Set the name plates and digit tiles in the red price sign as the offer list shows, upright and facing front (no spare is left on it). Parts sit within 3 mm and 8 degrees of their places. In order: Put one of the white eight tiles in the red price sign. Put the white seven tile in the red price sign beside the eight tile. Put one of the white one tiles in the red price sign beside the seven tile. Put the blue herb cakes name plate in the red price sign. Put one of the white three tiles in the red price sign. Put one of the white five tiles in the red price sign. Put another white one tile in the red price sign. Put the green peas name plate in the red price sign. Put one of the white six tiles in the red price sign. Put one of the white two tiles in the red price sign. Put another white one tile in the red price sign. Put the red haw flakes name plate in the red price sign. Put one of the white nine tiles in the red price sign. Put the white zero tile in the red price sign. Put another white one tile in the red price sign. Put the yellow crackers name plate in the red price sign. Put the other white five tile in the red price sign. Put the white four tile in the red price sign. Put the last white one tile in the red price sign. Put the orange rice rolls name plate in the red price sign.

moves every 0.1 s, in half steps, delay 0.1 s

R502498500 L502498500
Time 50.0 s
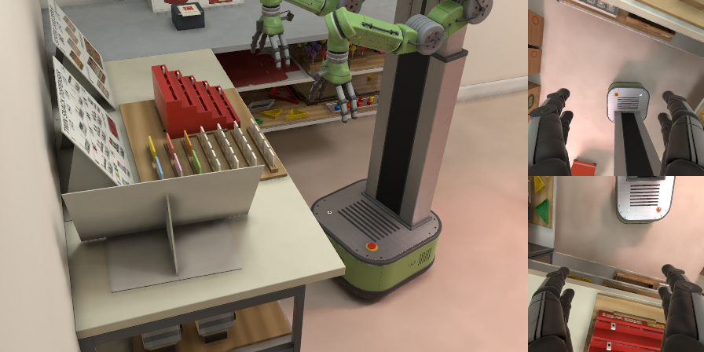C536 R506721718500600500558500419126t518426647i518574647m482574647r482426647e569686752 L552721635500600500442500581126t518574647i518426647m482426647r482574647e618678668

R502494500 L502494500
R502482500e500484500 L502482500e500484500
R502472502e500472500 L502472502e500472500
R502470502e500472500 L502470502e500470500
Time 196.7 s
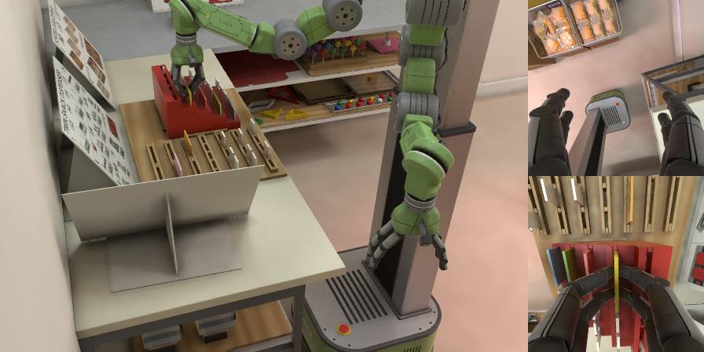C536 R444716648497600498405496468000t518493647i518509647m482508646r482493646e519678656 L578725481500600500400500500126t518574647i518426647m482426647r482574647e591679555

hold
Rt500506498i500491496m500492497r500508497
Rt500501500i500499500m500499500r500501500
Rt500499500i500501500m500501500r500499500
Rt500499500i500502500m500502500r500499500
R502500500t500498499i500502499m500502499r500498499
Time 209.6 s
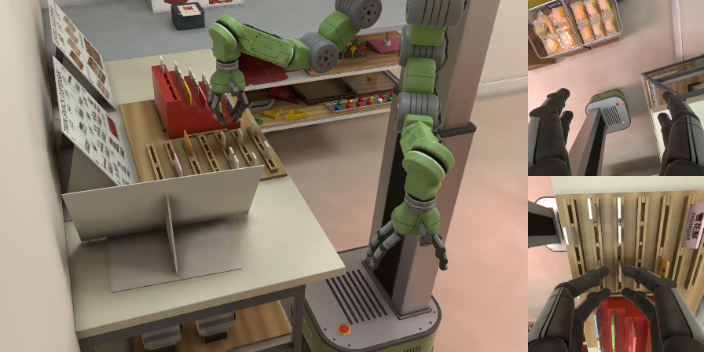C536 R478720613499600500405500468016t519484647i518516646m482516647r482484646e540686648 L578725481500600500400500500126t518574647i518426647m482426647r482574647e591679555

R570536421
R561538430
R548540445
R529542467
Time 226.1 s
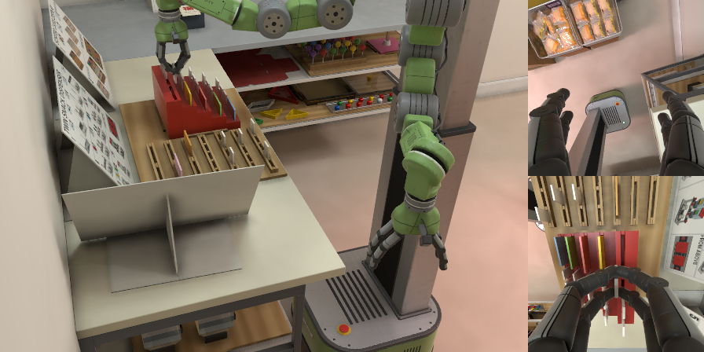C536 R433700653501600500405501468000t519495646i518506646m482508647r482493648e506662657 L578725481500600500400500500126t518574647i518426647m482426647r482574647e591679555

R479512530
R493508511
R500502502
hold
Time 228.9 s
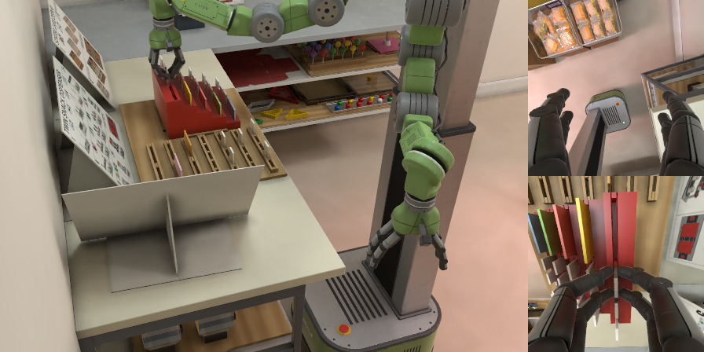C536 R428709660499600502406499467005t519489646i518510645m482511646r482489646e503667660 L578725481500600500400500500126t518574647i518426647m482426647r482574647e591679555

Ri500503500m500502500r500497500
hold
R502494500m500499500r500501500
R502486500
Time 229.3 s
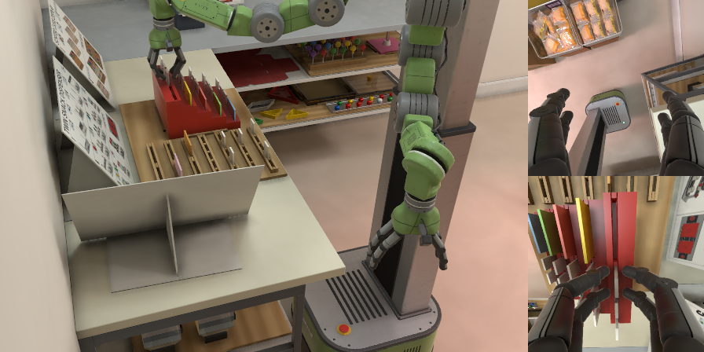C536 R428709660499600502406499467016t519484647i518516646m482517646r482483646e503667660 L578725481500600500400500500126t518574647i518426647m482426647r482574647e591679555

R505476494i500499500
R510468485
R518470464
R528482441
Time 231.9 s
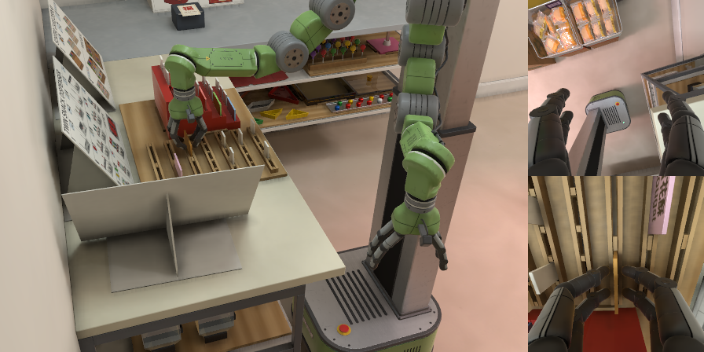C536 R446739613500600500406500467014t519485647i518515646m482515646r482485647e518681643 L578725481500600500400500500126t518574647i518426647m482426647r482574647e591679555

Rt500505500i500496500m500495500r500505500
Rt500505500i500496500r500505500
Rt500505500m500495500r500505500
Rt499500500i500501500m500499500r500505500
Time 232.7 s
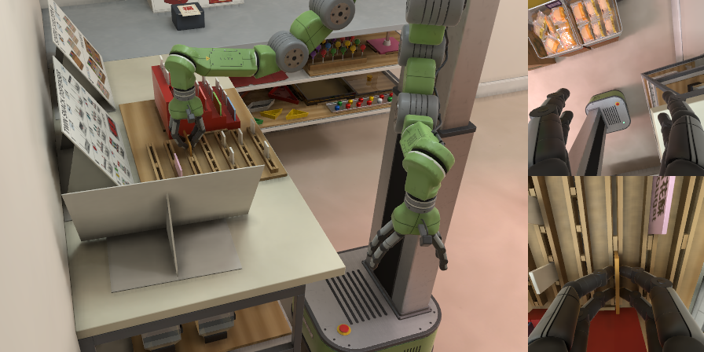C536 R446739613500600500406500467002t518493646i518510646m482510647r482493647e518681643 L578725481500600500400500500126t518574647i518426647m482426647r482574647e591679555

R500486502m500484492
R502474502
R502460502i500485493
R502444504
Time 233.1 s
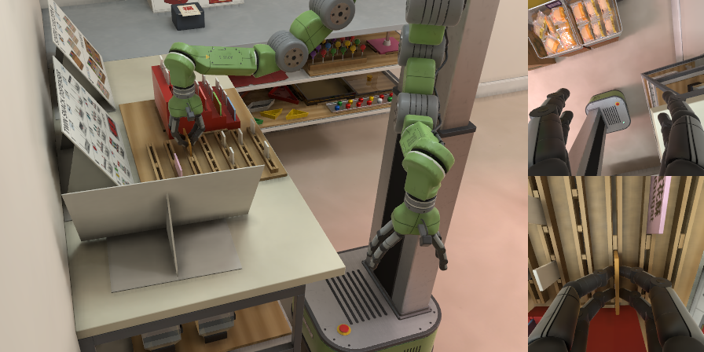C536 R446737613500600500406500467000t519493646i518509646m482509646r482493646e517681643 L578725481500600500400500500126t518574647i518426647m482426647r482574647e591679555

R499432506
R497422512
R492412519
R489404527
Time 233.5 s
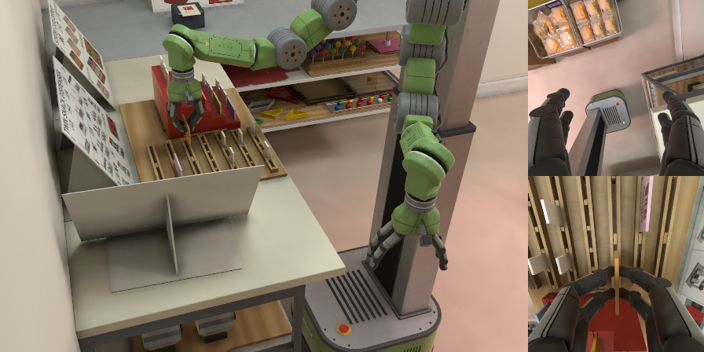C536 R446724614500600500406500467000t519493646i518509646m482509646r482493646e516678643 L578725481500600500400500500126t518574647i518426647m482426647r482574647e591679555

R487398531
R486406537
R483420547
R475444564
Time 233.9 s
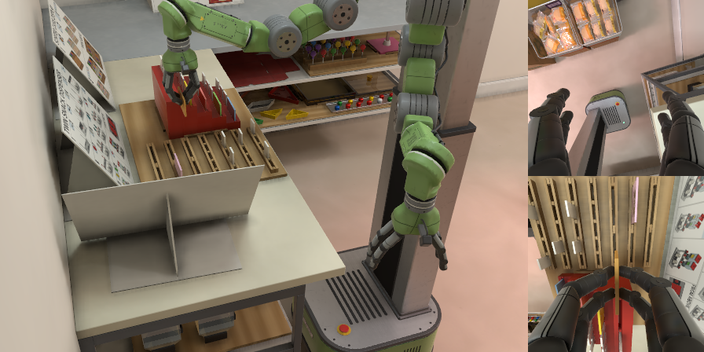C536 R443704620499600500406499467000t519493646i518509646m482509646r482493646e512668644 L578725481500600500400500500126t518574647i518426647m482426647r482574647e591679555

R468470581
R465494587
R468508581
R475520564
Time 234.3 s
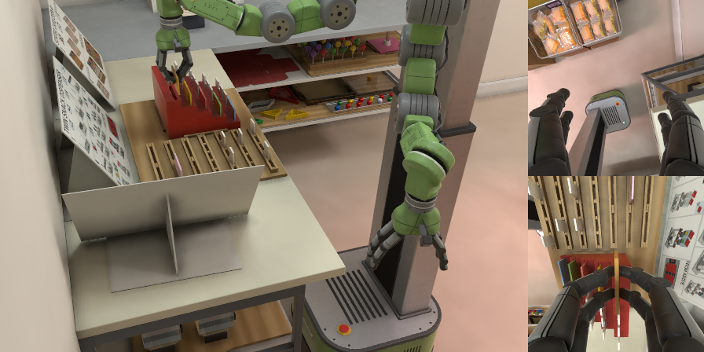C536 R437697635500600500406500467000t519493646i518509646m482509646r482493646e508662650 L579725481500600500400500500126t518574647i518426647m482426647r482574647e591679555

R486528539
R494526519500500502500
R501520506
R504512502
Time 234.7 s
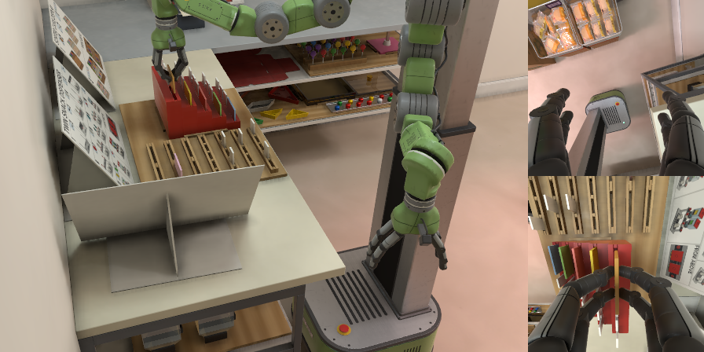C536 R433702644501600500406501467000t519493646i518509646m482509646r482493646e505665653 L578725481500600500400500500126t518574647i518426647m482426647r482574647e591679555

hold
hold
hold
R502504502
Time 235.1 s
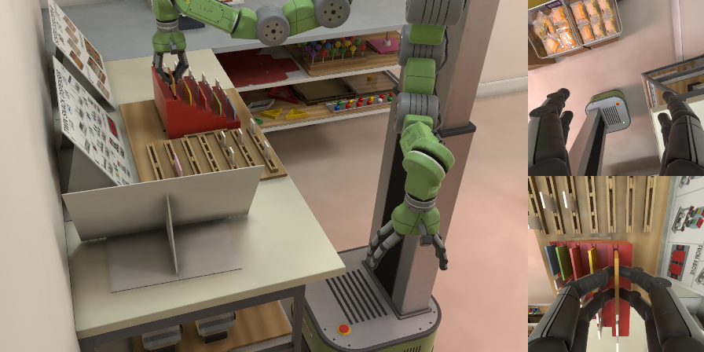C536 R433704644500600500406500467000t519493646i518509646m482509646r482493646e506666654 L578725481500600500400500500126t518574647i518426647m482426647r482574647e591679555

R502512500
R502520500
R502524500
R502522502
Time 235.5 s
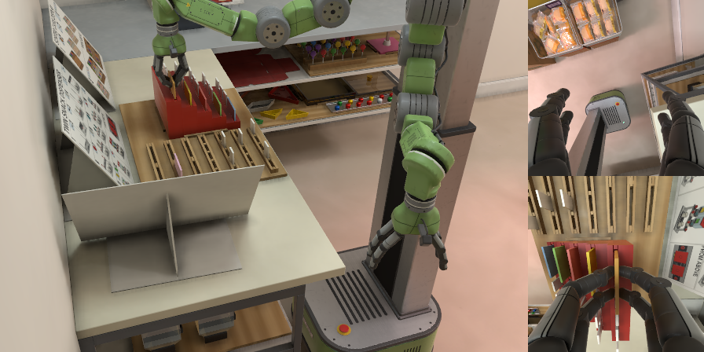C536 R433707644500600500406500467000t519493646i518509646m482509646r482493646e506668654 L578725481500600500400500500126t518574647i518426647m482426647r482574647e591679555

R502516502
R504508502
hold
hold
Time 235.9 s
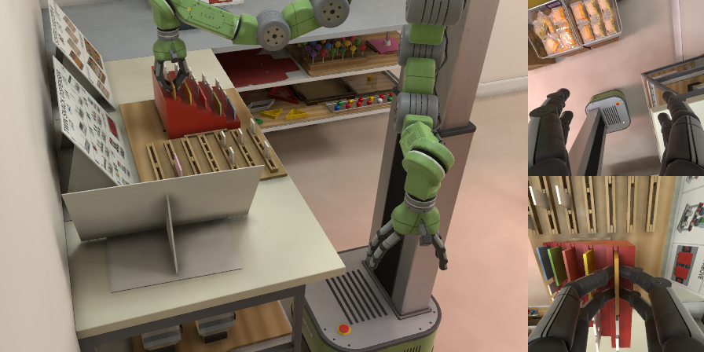C536 R433711644500600500406500467000t518493646i518509646m482509646r482493646e507670654 L578725481500600500400500500126t518574647i518426647m482426647r482574647e591679555

hold
Rt500505498i500492497m500492497r500508497
Rt500499500i500499500m500499500r500501500
Ri500501500m500501500r500499500
Rt500499500i500502500m500502500r500499500
R502500500t500499499i500502499m500502499r500498499
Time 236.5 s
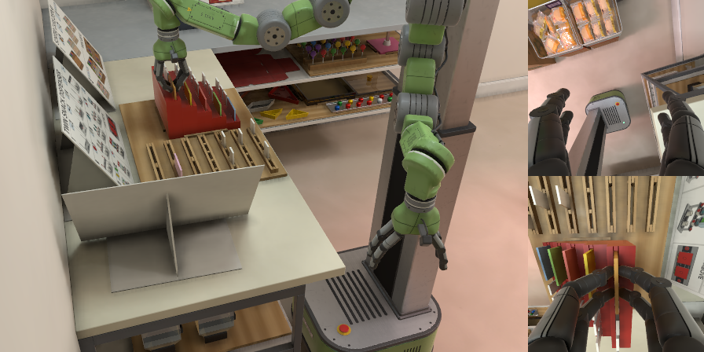C536 R433710644500600500406500467003t519491647i518510646m482510647r482491647e507670654 L578725481500600500400500500126t518574647i518426647m482426647r482574647e591679555

Rt500498500i500503500m500502500r500497500
Rt500490500i500509500m500508500r500491500
Rt500485501i500514501m500514501r500486501
Rt500485500i500514500m500513500r500486500
Ri500508500m500509500r500490500
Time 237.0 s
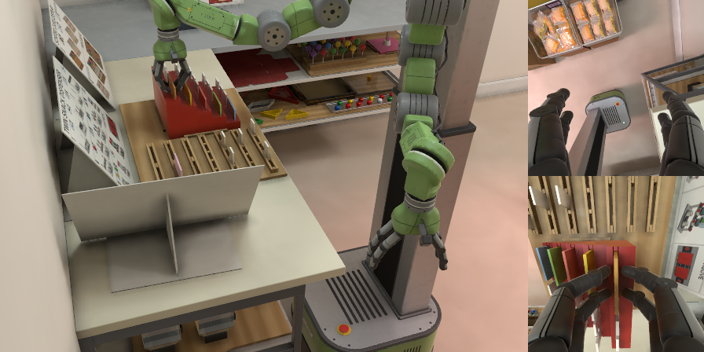C536 R433711644500600500406500467014t519486646i518516646m482515646r482486646e507670654 L578725481500600500400500500126t518574647i518426647m482426647r482574647e591679555

hold
hold
R502494502m500501500r500499500
R502486502
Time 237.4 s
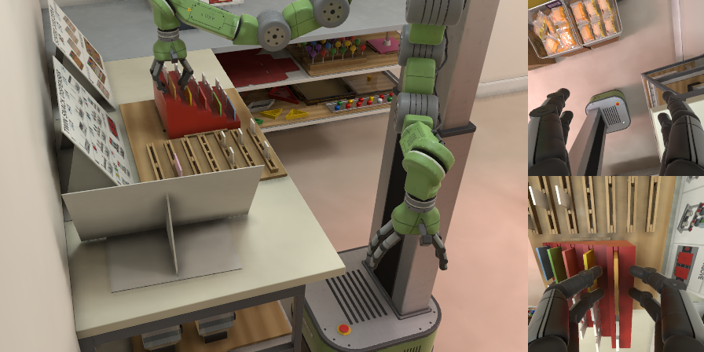C536 R433711644500600500406500467036t518474646i518526646m482526646r482474647e507670654 L578725481500600500400500500126t518574647i518426647m482426647r482574647e591679555

R504474500
R510464497
R525462488
R547468477
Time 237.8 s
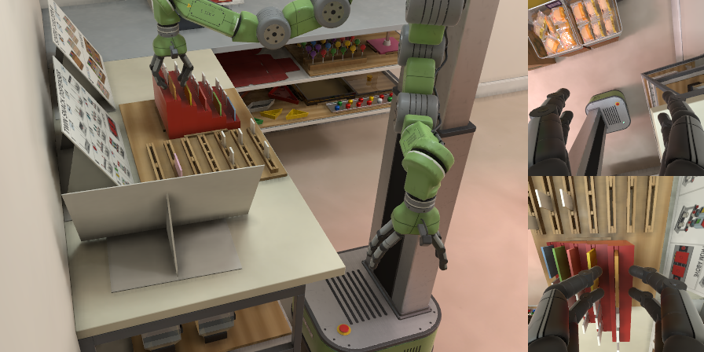C536 R434706644500600500406500467036t518473646i518526646m482526646r482474647e507668654 L578725481500600500400500500126t518574647i518426647m482426647r482574647e591679555

R570478467
R587488458
R597498455
R599506456
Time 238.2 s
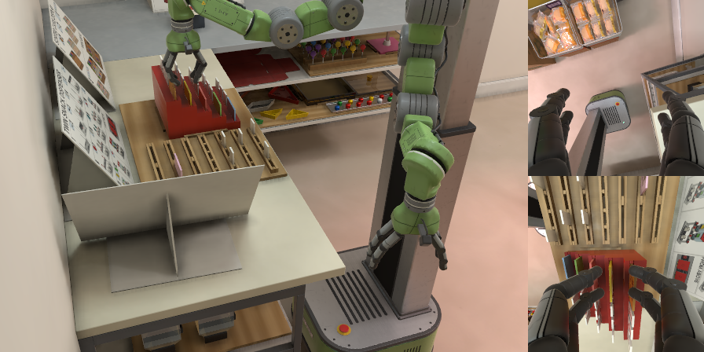C536 R446701637499600500406499467036t518473646i518526646m482526646r482474647e517667652 L578725481500600500400500500126t518574647i518426647m482426647r482574647e591679555

R599514460
R596522463
R596530467
R591532471
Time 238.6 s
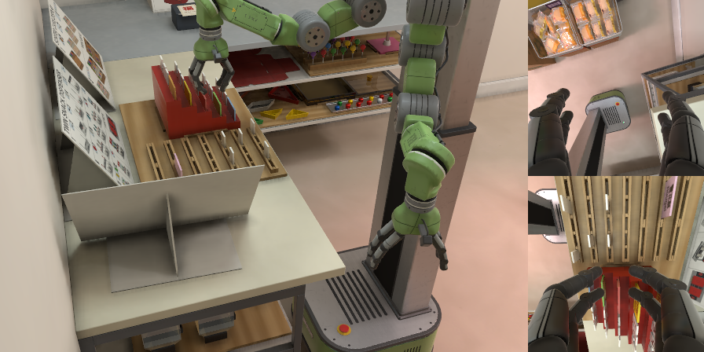C536 R466704629499600500406499467036t518473646i518526646m482526646r482474647e535670652 L579725481500600500400500500126t518574647i518426647m482426647r482574647e591679555

R577528478
R554522485
R531512493
R514506497
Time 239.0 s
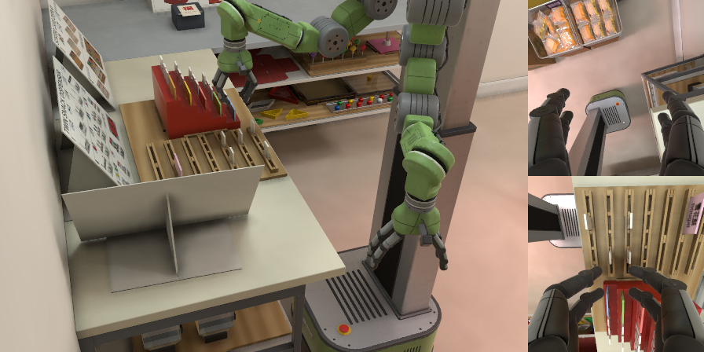C536 R481709624499600500406499467036t518473646i518526646m482526646r482474647e547675654 L579725481500600500400500500126t518574647i518426647m482426647r482574647e591679555

hold
hold
hold
hold
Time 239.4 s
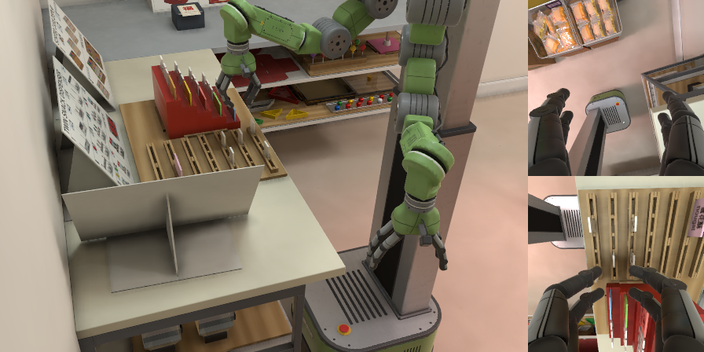C536 R483710623500600500406500467036t518473646i518526646m482526646r482474647e548675654 L578725481500600500400500500126t518574647i518426647m482426647r482574647e591679555

hold
hold
hold
hold
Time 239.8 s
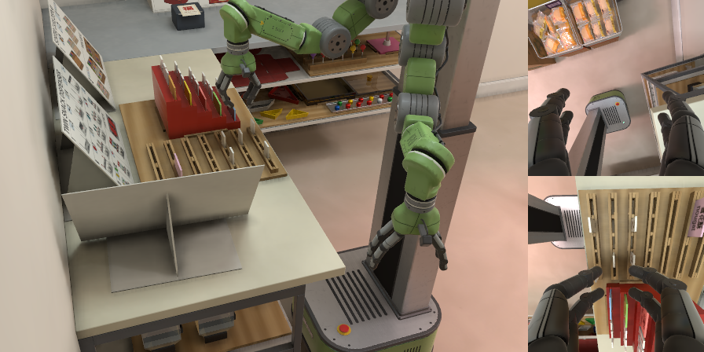C536 R483710623500600500406500467036t518473646i518526646m482526646r482474647e548675654 L578725481500600500400500500126t518574647i518426647m482426647r482574647e591679555

hold
hold
hold
hold
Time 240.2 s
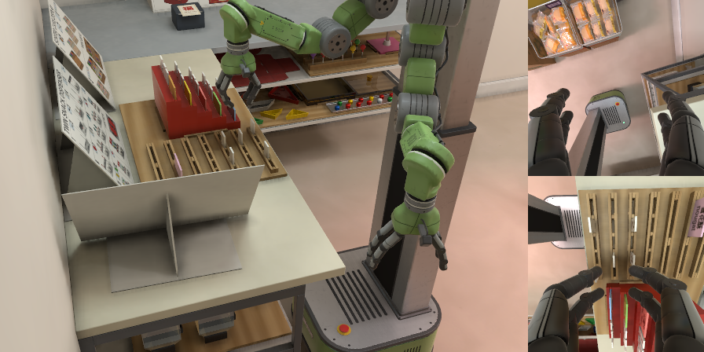C536 R483710623500600500406500467036t518473646i518526646m482526646r482474647e548675654 L578725481500600500400500500126t518574647i518426647m482426647r482574647e591679555

done
